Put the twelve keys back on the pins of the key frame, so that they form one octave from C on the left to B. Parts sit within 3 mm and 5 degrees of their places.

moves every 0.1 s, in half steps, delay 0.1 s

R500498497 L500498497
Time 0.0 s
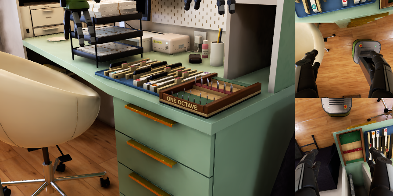C521 R541524495500600500449500586126t518426647i518574647m482574647r482426647e506476428 L441549529500600500551500414126t518574647i518426647m482426647r482574647e426500454

hold
Re502496501 Le500512503
hold
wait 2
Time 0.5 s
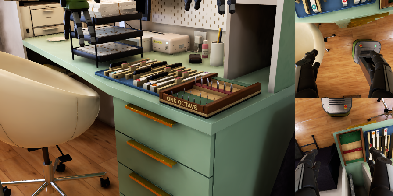C521 R541524495500600500449500586126t518426647i518574647m482574647r482426647e506476428 L441549529500600500551500414126t518574647i518426647m482426647r482574647e426502454

hold
hold
B499503494
B498507483
B498513470
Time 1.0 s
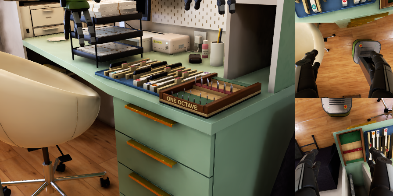C521 R541524494500600500449500586126t518426647i518574647m482574647r482426647e506476428 L442549529500600500550500414126t518574647i518426647m482426647r482574647e426502455

B497518458
B496523448
B495527439
B495531432
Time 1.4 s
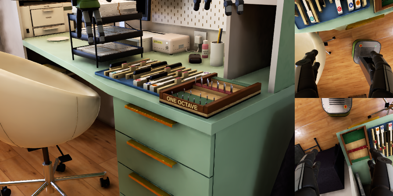C521 R547524487500600500460500592126t518426647i518574647m482574647r482426647e503476425 L451549532500600500540500408126t518574647i518426647m482426647r482574647e427502461

B495533426
B495534422
B495535420
B495535421
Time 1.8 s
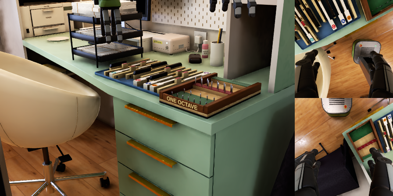C521 R553524472500600500480500598126t518426647i518574647m482574647r482426647e498476421 L470549537500600500520500402126t518574647i518426647m482426647r482574647e431502472

B495534424
B495532428
B495529435
B495525443
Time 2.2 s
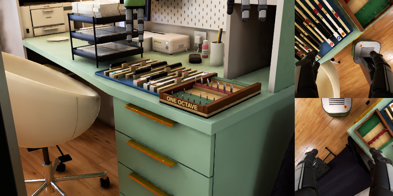C521 R557524456500600500503500600126t518426647i518574647m482574647r482426647e491476417 L490549537500600500497500400126t518574647i518426647m482426647r482574647e438502483

B496520453
B497516463
B498511475
B499505488
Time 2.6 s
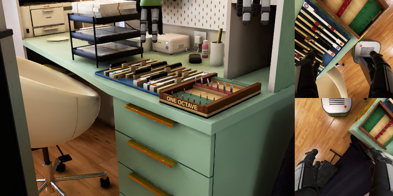C521 R557524445500600500517500599126t518426647i518574647m482574647r482426647e487476416 L503549535500600500483500401126t518574647i518426647m482426647r482574647e443502489

hold
hold
hold
hold
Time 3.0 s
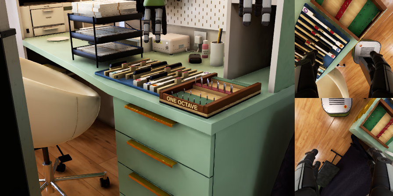C521 R557524443500600500519500598126t518426647i518574647m482574647r482426647e486476416 L505549534500600500481500402126t518574647i518426647m482426647r482574647e444502489

hold
L497498500500504500500t500499500i500501500m500501500r500499500
L498496499500510500500t500493500i500507500m500507500r500493500
L498490499500518500500t500488500i500512500m500512500r500488500
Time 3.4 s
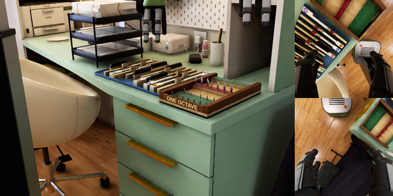C521 R557524443500600500519500598126t518426647i518574647m482574647r482426647e486476416 L505549534500600500480500402126t518574647i518426647m482426647r482574647e444502489

L500488497500528500500t500489500i500511500m500511500r500489500
L504488498500540500500t500491500i500509500m500509500r500491500
L511490499500552500500i500504500m500504500r500496500
L516494500500560500500t500500501i500504501m500504501r500496501
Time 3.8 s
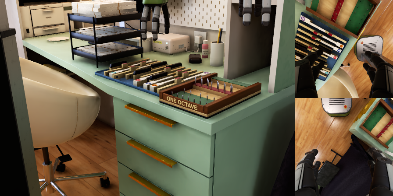C521 R557524443500600500519500598126t518426647i518574647m482574647r482426647e486476416 L505547534500600500461500408105t518560647i518439647m482439647r482561647e444502490

L518496500500564500500t500491502i500523501m500523501r500477501
L521494499501566498500t500501500i500501500m500501500r500499500
L521494499498566499500t500496500i500506500m500506500r500494500
Re502498501 L521494499498566499500t500503498i500490498m500490498r500510498e523512513
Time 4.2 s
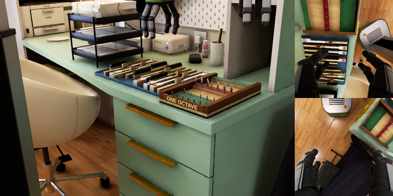C521 R557524443500600500519500598126t518426647i518574647m482574647r482426647e486476416 L510546535500600500424500435085t518554648i518453648m482453648r482547648e448503492

L521494499500566500500i500493499m500493499r500507499
L521494499500566500500
L521494499500566500500
L521496499500566500500
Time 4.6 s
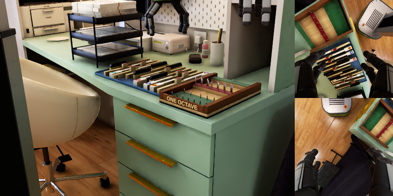C521 R557524443500600500519500598126t518426647i518574647m482574647r482426647e486476416 L515545535500600500402500479098t518557647i518444647m482444647r482556647e452504495

L521494499501566498500e518496510
L521494499500566497500e518492510
L521494499500566500500e518494510
L520496498500562500500e521496509
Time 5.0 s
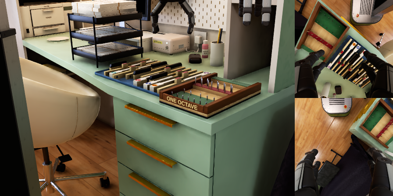C521 R557524443500600500519500598126t518426647i518574647m482574647r482426647e486475416 L520545535500600500404500527099t518557646i518443647m482443647r482557647e456504497

L518494500500558500500e518496510
L514496501501548498500
L510496500501536498500
L507496498500524500500
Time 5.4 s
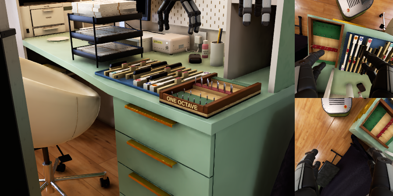C521 R557524443500600500519500598126t518426647i518574647m482574647r482426647e486475416 L524544535500600500423500564099t518557646i518443647m482443647r482557647e459504499

L503496497500514500500
hold
L498498499500502500500
hold
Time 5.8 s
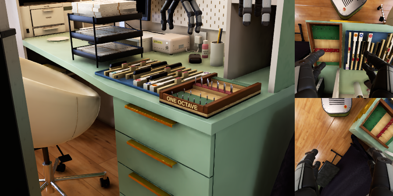C521 R557524443500600500519500598126t518426647i518574647m482574647r482426647e486476416 L525544535500600500432500573099t518557646i518443647m482443647r482557647e461504499

hold
hold
hold
L495498496
L495496496
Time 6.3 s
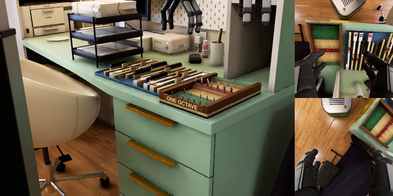C521 R557524443500600500519500598126t518426647i518574647m482574647r482426647e486475416 L525544535500600500432500573099t518557646i518443647m482443647r482557647e461504499

hold
hold
hold
R497502497 L497502497
R497512497e503516500 L497512497e498510499
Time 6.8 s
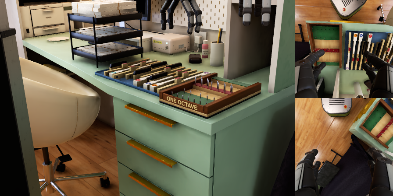C521 R557524443500600500519500598126t518426647i518574647m482574647r482426647e486476416 L525544535500600500432500573099t518557646i518443647m482443647r482557647e461503499

R497526497e503530500 L498524499e500524500
R497538497e503540500 L497538500e500538500
R498546499e502544501 L498548499e500546500
R498552499e502548501 L497552497e498550499
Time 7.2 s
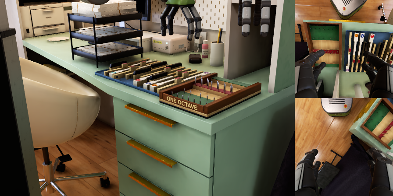C521 R557531443500600500519500598126t518426647i518574647m482574647r482426647e486481416 L525550535500600500432500573099t518557646i518443647m482443647r482557647e460508499

R498550499e502548501 L498548499e500550500
R497542497e502546501 L498542499e502546501
R496542499e502544501 L498542499e500546500
R496542499e502544501 L497542497e500544500
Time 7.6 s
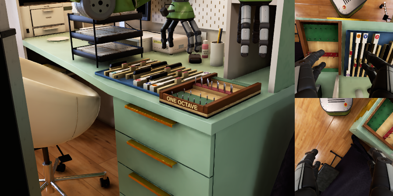C521 R557541443500600500519500598126t518426647i518574647m482574647r482426647e486491416 L525561535500600500432500573099t518557646i518443647m482443647r482557647e460518499

R497542497e503544500 L497542497e500544500
R498540499e503542500 L498542499e502544501
R498542499e503542500 L497542500e502544501
R498542499e502542501 L497540500e502544501
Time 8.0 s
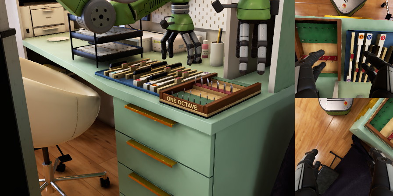C521 R557551443500600500519500598126t518426647i518574647m482574647r482426647e486501416 L525571535500600500432500573099t518557646i518443647m482443647r482557647e460528499

R497538497e503540500 L498536499e502542501
R497526497e503534500 L498526499e502536501
R497512497e503518500 L498512499e502520501
hold
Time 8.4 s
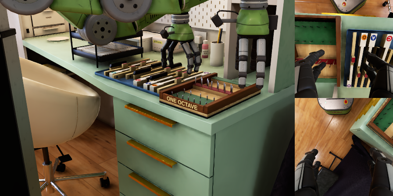C521 R557558443500600500519500598126t518426647i518574647m482574647r482426647e486509416 L525578535500600500432500573099t518557646i518443647m482443647r482557647e460536499

hold
hold
hold
L498492499
L496484502
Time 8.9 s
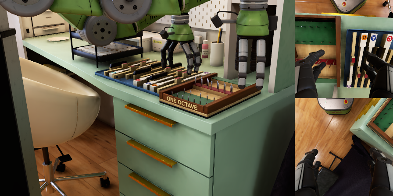C521 R557558443500600500519500598126t518426647i518574647m482574647r482426647e486510416 L525578535500600500432500573099t518557646i518443647m482443647r482557647e460537499

L486482517
L475484531500496497500
L469490542504476493500
L467494543509454489500
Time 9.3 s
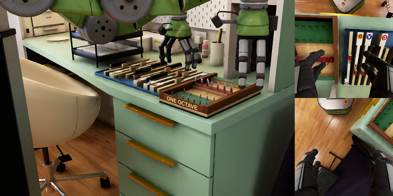C521 R557558443500600500519500598126t518426647i518574647m482574647r482426647e486510416 L523575539500600500431500572099t518557646i518443647m482443647r482557647e460536500

L469496542513438487500
L471498538516434487500
L472498537519434487500
L472500537519434490500
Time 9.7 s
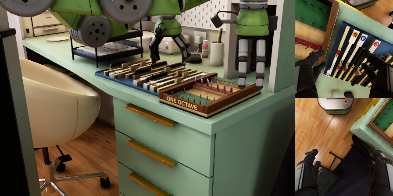C521 R557558443500600500519500598126t518426647i518574647m482574647r482426647e486510416 L517574548507599509408503540099t518557646i518443647m482443647r482557647e455538498

L474500535519434492500
L475500534521434494500
L477502535523434498500
L477504535521434499500
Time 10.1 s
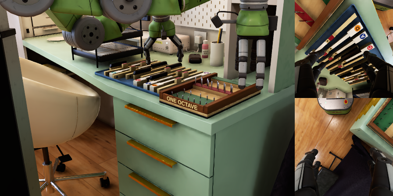C521 R557558443500600500519500598126t518426647i518574647m482574647r482426647e486510416 L511574556505596526401507493099t518557646i518443647m482443647r482557647e451539495

L477510535520436501500
L478516534520440504500
L484518526516450505500
L489520517512462504500
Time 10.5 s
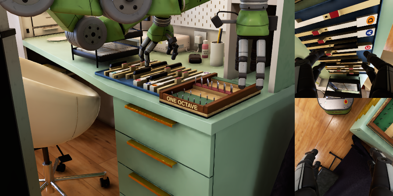C521 R557558443500600500519500598126t518426647i518574647m482574647r482426647e486510416 L506576565488591539414510450099t518557646i518443647m482443647r482557647e453539496

L494518508509476502500
L496516502504488501500
hold
L497502497
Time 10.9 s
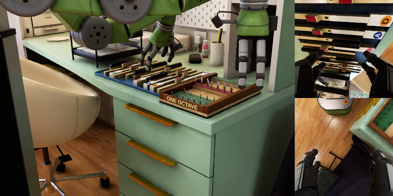C521 R557558443500600500519500598126t518426647i518574647m482574647r482426647e486510416 L505580567478588541426512434099t518557646i518443647m482443647r482557647e456540498

hold
hold
L497512497
L497526497
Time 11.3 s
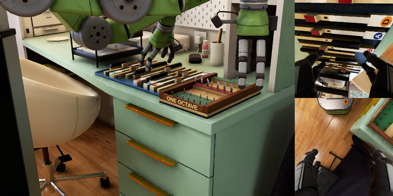C521 R557558443500600500519500598126t518426647i518574647m482574647r482426647e486510416 L505581567478588541426512434099t518557646i518443647m482443647r482557647e456540498

L497534497
L498532499
L498526499
L498520499
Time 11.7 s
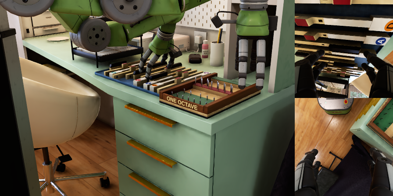C521 R557558443500600500519500598126t518426647i518574647m482574647r482426647e486510416 L505588567478588541426512434099t518557646i518443647m482443647r482557647e455541497

L498514499
L498508499500500500500
L498502499
hold
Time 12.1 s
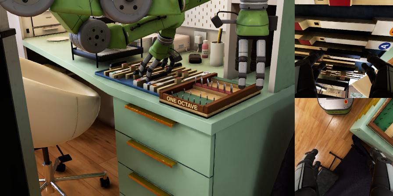C521 R557558443500600500519500598126t518426647i518574647m482574647r482426647e486510416 L505591567478588541426512434099t518557646i518443647m482443647r482557647e455542497

hold
Lt500491500i500505500m500505500r500495500
Li500510500m500510500r500490500
Li500511500m500511500r500489500
Lt500499500i500499500m500504500r500496500
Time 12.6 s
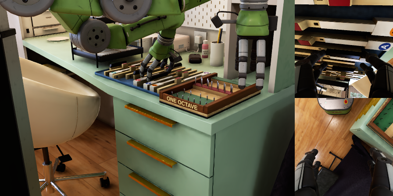C521 R557558443500600500519500598126t518426647i518574647m482574647r482426647e486510416 L505591567478588541426512434086t518550646i518448647m482449647r482551647e455542497

Lt500504500i500501500
Lt500494501i500514500m500512500r500488500
Lt500482499i500531496m500528496r500472496
Lt500473497i500538493m500536492r500464492
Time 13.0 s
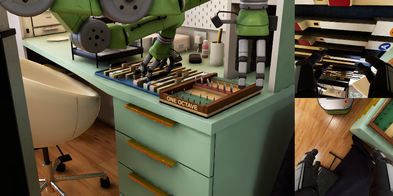C521 R557558443500600500519500598126t518426647i518574647m482574647r482426647e486510416 L505591567477588541426512434084t518552647i518451647m482458647r482542647e455542497

L498496499t500477498i500532495m500522495r500478495
L498490499i500529496m500506499r500494499
L498476499t500482499i500523498m500491503r500509503
L498460499t500486500i500518499m500487504r500513504
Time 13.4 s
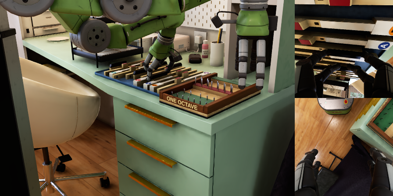C521 R557558443500600500519500598126t518426647i518574647m482574647r482426647e486510416 L505590567477589541426511434082t518550647i518452647m482484642r482516642e455541497

L498442496t500489500i500515499m500486503r500514503
L501424493t500490500i500513500m500489502r500511502
L512420476t500492500i500512500m500492501r500508501
L529430449t500493500i500511500m500494501r500506501
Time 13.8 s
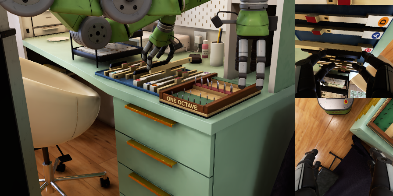C521 R557558443500600500519500598126t518426647i518574647m482574647r482426647e486510416 L505577566478588541426512434084t518550647i518451647m482468646r482532646e456539498

L542454426500498500500i500510500m500495500r500505500
R498498499 L550478414t500494500m500496500r500504500
L553494407i500509500m500497500r500503500
L554498405m500498500r500502500
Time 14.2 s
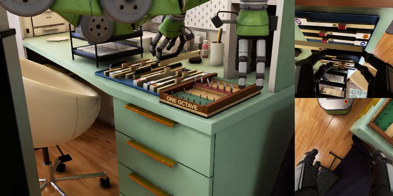C521 R557558443500600500519500598126t518426647i518574647m482574647r482426647e486510416 L514569551478588541426512434084t518551646i518451647m482463646r482537646e459534497

L552500408498498499500t500494500i500508500m500498500
L550504414
L542510426498498499500r500501500
L530516444
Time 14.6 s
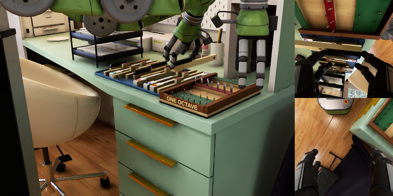C521 R557558443500600500519500598126t518426647i518574647m482574647r482426647e486510416 L526570532477588541427512433084t518551646i518450647m482461646r482539646e464529494

L517520467r500501500
L507520485
L498514496
L498504499
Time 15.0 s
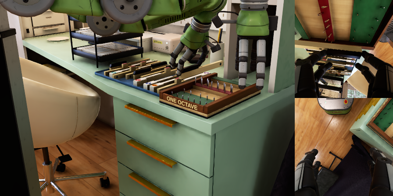C521 R557558443500600500519500598126t518426647i518574647m482574647r482426647e486510416 L529574526477588540427512433084t518551646i518450647m482461646r482539646e467529493

hold
Lt500495500
hold
L497502497
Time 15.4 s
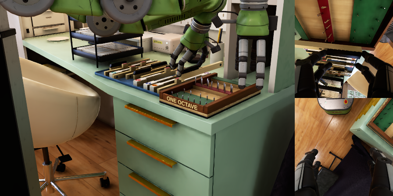C521 R557558443500600500519500598126t518426647i518574647m482574647r482426647e486510416 L529574526477589540427512433085t518551646i518450647m482461646r482539646e467529493

L498506499
L498510499500498500500
L498512499
L497516500
